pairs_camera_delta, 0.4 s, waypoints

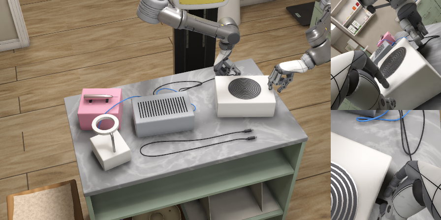R 290 -130 1996, 61 73 32, -76 42 49, 7, tips 17 35 122, 19 67 124, 7 49 70, -11 45 62. L 443 -89 1875, -31 82 48, 94 20 26, 11, tips 15 -31 134, 17 -70 135, 7 -47 80, -11 -43 71. Base. Camera 1338, -3 -72 -69

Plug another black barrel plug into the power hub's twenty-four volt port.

R: position x=-14 y=-64 z=-46 grip=+2 thumb thumb_x=+0 thumb_y=-1 thumb_z=+0 index index_x=-1 index_y=+2 index_z=+0 middle middle_x=+0 middle_y=-1 middle_z=+9 ring ring_x=+0 ring_y=-2 ring_z=+9 | L: position x=+4 y=-33 z=-25 rotation rx=+0.0 ry=+0.7 rz=-0.7 grip=+1 thumb thumb_x=+0 thumb_y=+0 thumb_z=+0 index index_x=+0 index_y=+0 index_z=+0 middle middle_x=+0 middle_y=+0 middle_z=+0 ring ring_x=+0 ring_y=+0 ring_z=+0 | base forward=+0 left=+0 turn_left=+0.0
